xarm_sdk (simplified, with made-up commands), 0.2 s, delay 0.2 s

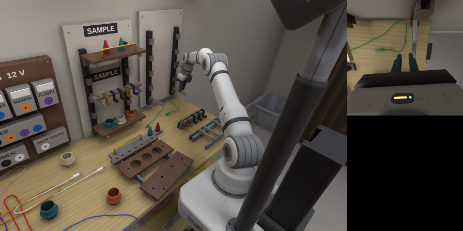R 722 -354 149, 17 2 -99, 16 -99 1, 19. Base. Camera -169 586 793, 59 -59 -55, -67 -74 8
arm.set_servo_cartesian([721.9, -354.3, 148.7, 179.3, -9.9, 9.4])
arm.set_gripper_position(146)
base.move(0.0, 0.0, 0.0)

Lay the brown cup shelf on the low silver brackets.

arm.set_servo_cartesian([670.5, -266.2, 137.8, 178.5, -7.9, 23.9])
arm.set_gripper_position(565)
